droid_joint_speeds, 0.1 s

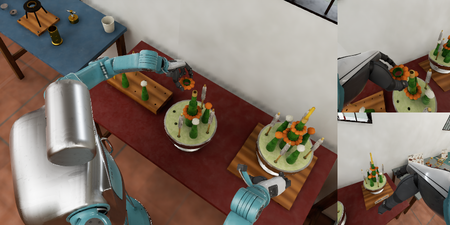R joints 78 52 -49 98 -112 73 -112, 573 -236 552, 17 55 -82, 96 -29 0, 96, tips 15 -12 123, 21 106 124, 4 106 125. L joints 40 43 -21 124 34 -97 80, 503 265 436, 27 -37 -89, -81 -59 0, 36, tips 27 -12 124, 21 -85 126, 5 -40 64. Torso joints 439. Camera 165 -466 1533, 18 48 -86, 94 -33 1

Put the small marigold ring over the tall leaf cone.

[0.00, 0.00, 0.00, 0.00, 0.00, 0.00, 0.00, 0.00, 0.000, 0.000, 0.000, 0.000, 0.000, 0.000, 0.000, 0.000, 0.000, 0.09, -0.10, -0.10, -0.05, -0.08, -0.04, 0.02, 0.78, 0.000, 0.000, 0.000, 0.000, 0.000, 0.000, 0.000, 0.000, 0.000, 0.000]
